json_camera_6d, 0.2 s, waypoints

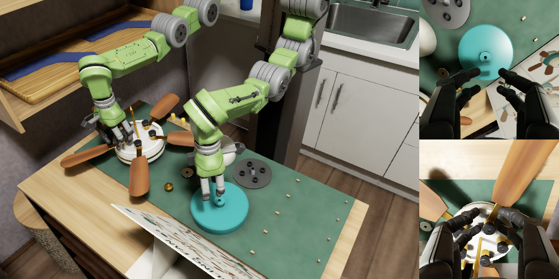R -297 2 990, 3 72 70, -83 -37 41, 31, tips 19 -23 146, 18 24 147, -18 24 147, -18 -24 146. L 0 124 806, 3 72 69, 22 67 -71, 31, tips 19 23 146, 18 -23 147, -18 -24 147, -18 23 146. Base. Camera 786, -3 -72 -69
{"right": {"position": [-0.297, 0.002, 0.990], "rotation": [-0.555, 0.589, -0.587, -0.831, -0.371, 0.414], "gripper": 0.031, "thumb": [0.019, -0.023, 0.146], "index": [0.018, 0.024, 0.147], "middle": [-0.018, 0.024, 0.147], "ring": [-0.018, -0.024, 0.146]}, "left": {"position": [0.000, 0.124, 0.806], "rotation": [0.975, -0.174, 0.136, 0.218, 0.672, -0.708], "gripper": 0.031, "thumb": [0.019, 0.023, 0.146], "index": [0.018, -0.023, 0.147], "middle": [-0.018, -0.024, 0.147], "ring": [-0.018, 0.023, 0.146]}, "base": [0.000, 0.000, 0.000]}

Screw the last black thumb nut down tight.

{"right": {"position": [-0.289, 0.004, 0.987], "rotation": [-0.088, 0.692, -0.717, -0.996, -0.039, 0.084], "gripper": 0.017, "thumb": [0.019, -0.016, 0.146], "index": [0.018, 0.017, 0.147], "middle": [-0.018, 0.016, 0.147], "ring": [-0.018, -0.017, 0.146]}, "left": {"position": [0.000, 0.124, 0.806], "rotation": [0.975, -0.174, 0.136, 0.218, 0.671, -0.708], "gripper": 0.031, "thumb": [0.019, 0.024, 0.147], "index": [0.018, -0.023, 0.147], "middle": [-0.018, -0.023, 0.147], "ring": [-0.018, 0.023, 0.146]}, "base": [0.000, 0.000, 0.000]}
